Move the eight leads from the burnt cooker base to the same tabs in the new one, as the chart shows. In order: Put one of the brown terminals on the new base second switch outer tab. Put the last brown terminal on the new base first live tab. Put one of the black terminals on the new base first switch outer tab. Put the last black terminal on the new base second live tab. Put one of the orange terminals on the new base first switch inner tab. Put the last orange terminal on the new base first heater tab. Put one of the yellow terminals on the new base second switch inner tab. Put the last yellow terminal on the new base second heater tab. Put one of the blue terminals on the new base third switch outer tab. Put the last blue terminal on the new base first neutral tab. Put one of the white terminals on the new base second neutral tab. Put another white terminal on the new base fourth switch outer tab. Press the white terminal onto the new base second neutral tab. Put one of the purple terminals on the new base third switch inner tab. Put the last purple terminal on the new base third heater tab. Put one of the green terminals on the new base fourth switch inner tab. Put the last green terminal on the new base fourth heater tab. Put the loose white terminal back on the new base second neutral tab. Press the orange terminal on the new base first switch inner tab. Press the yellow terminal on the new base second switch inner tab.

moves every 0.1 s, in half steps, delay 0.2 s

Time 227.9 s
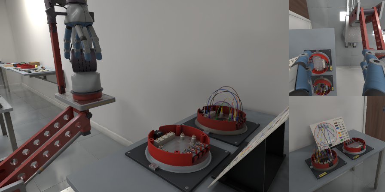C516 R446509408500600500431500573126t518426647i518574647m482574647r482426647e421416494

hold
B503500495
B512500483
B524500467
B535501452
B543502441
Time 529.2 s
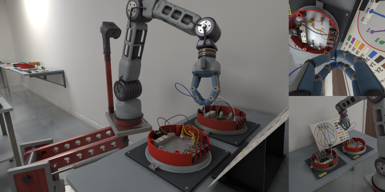C516 R546552398486590458588491453000t519490644i518505645m482507647r482492647e495464492

R492594475481494520500
R496594490485496517500
R500574498492498510500
R500554500497498505500t499521488i500469478m500461473r500539473
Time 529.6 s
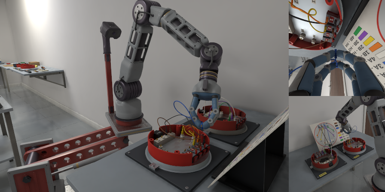C516 R543570391476580445590498457000t519490644i518505645m482507647r482492647e504469484

R498528502t499518491i500473483m500465478r500535478
hold
hold
R500500500
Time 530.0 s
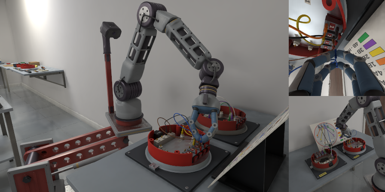C516 R543577391475579444591499458000t518489645i518505645m482508648r482492647e507471481

R500500500500502500500
R496504501498512498500
R490510504497522496500
R489514504497530494500
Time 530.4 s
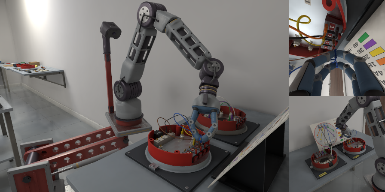C516 R543578391473578444589498454000t518489645i518505645m482508648r482492647e507471481

R487514504497532494500
R486514498498534498500
R487514494498532500500
R491514493500522500500t501520489i500471480m500463475r500537475
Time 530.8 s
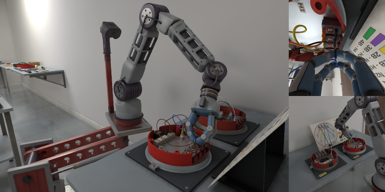C516 R540580392463578450576494435000t518489645i518505645m482508648r482492647e511474478

R493512497500512500500t501519490i500473482m500465477r500535477
R498510498
R500508500
R502506500
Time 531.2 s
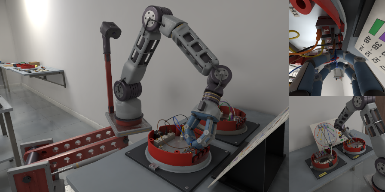C516 R538583391458578455568494427000t519489645i518505645m482508647r482492647e513477474

Rt500520489i500471480m500463475r500537475
R500504498t500523487i500467477m500460471r500540471
R497504496t500526485i500464473m500457467r500543467
R498502500t500527484i500463472m500455465r500545465
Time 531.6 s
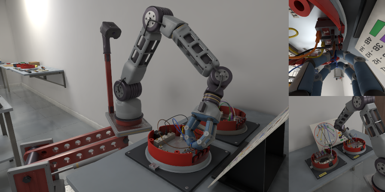C516 R538584391457578455568494427000t519489645i518505645m482507647r482492647e513477474

R498502502
hold
hold
R504500497
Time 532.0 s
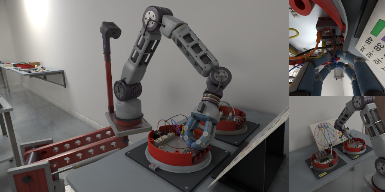C516 R538584391458578455568494427000t519490645i518505645m482507647r482492647e513477474

R505500495
hold
hold
hold
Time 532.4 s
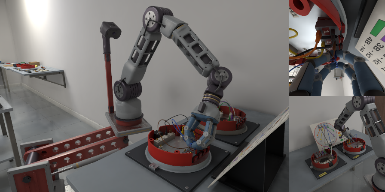C516 R538584391457578455568495427000t518489645i518504645m482507647r482492647e513477474

R502500498
hold
hold
R502500500498504498500t500528483i500462470m500454463r500546463
R500502500498508498500t500529482i500461469m500454462r500546462
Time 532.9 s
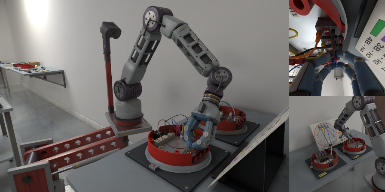C516 R538584391457578455568495427000t518489645i518504645m482507647r482492647e513477474

R500508498
R500516498
R500520498500502498500
R500520498
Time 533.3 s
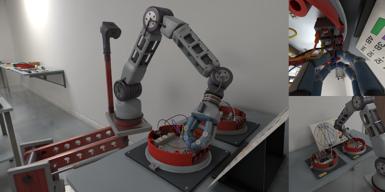C516 R538584391456578456565494425000t518490645i518505645m482507647r482492647e514477473

R500518498
hold
hold
R499514496
